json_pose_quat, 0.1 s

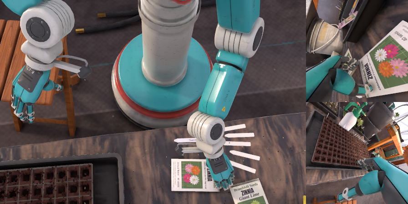R 414 22 272, 0 0 -100, 100 0 0, 63, tips 10 -8 81, 14 69 82, 3 70 83, -8 70 80, -19 69 68. L 268 346 18, -12 12 -99, -53 -85 -4, 46, tips 10 -3 82, 14 -59 83, 3 -59 83, -8 -59 80, -19 -60 72. Camera 465 301 806, -30 -22 -93, -61 79 1
{"right": {"position": [0.414, 0.022, 0.272], "rotation": [0.000, -0.708, -0.706, 0.000], "gripper": 0.063, "thumb": [0.010, -0.008, 0.081], "index": [0.014, 0.069, 0.082], "middle": [0.003, 0.070, 0.083], "ring": [-0.008, 0.070, 0.080], "little": [-0.019, 0.069, 0.068]}, "left": {"position": [0.268, 0.346, 0.018], "rotation": [0.041, -0.958, 0.275, 0.072], "gripper": 0.046, "thumb": [0.010, -0.003, 0.082], "index": [0.014, -0.059, 0.083], "middle": [0.003, -0.059, 0.083], "ring": [-0.008, -0.059, 0.080], "little": [-0.019, -0.060, 0.072]}}

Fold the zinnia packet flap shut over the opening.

{"left": {"position": [0.269, 0.347, 0.016], "rotation": [0.042, -0.952, 0.295, 0.072], "index": [0.014, -0.058, 0.083]}}
